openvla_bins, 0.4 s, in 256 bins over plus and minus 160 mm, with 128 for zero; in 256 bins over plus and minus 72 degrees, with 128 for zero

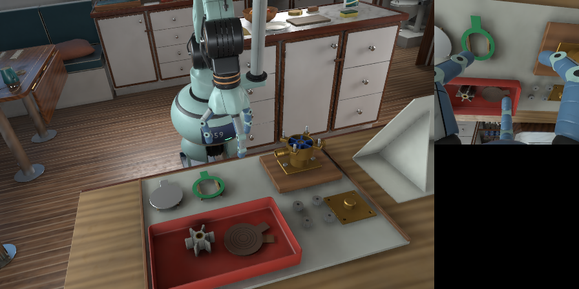R 37 -13 787, 10 82 57, 97 4 -22, 101, tips 0 -58 146, 50 29 146, -51 30 147. Base. Camera 593, -8 -82 -56

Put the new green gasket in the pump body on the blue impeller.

86 174 148 128 124 126 182 128 128 128 128 128 128 128 128 128 128 128 128
